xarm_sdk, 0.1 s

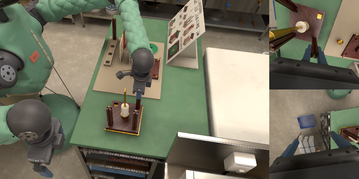R 492 -627 277, 0 0 -100, 0 100 0, 110. L 731 -288 145, 0 0 -100, 8 100 0, 20. Base. Camera 718 -836 896, -1 61 -80, 100 7 4
right.set_servo_cartesian([491.5, -627.2, 276.7, 179.9, -0.1, 180.0])
right.set_gripper_position(850)
left.set_servo_cartesian([730.7, -287.6, 145.5, 179.8, 0.2, 175.4])
left.set_gripper_position(151)
base.move(0.0, 0.0, 0.0)

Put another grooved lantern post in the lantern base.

right.set_servo_cartesian([491.9, -627.3, 276.5, 179.9, -0.1, 180.0])
left.set_servo_cartesian([731.1, -287.6, 144.9, 179.7, 0.1, 175.4])
left.set_gripper_position(313)
base.move(-0.1, -0.2, 0.0)
